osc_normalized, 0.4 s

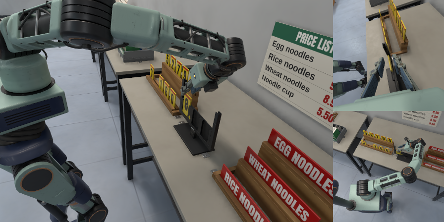R 486 -276 993, 25 65 -72, 93 -37 0, 30. Base. Camera -93 -750 1377, 59 60 -54, 74 -67 5

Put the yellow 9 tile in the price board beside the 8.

[0.145, 0.137, 0.476, -0.021, 0.016, -0.004, 0.48, 0.000, 0.000, 0.000]
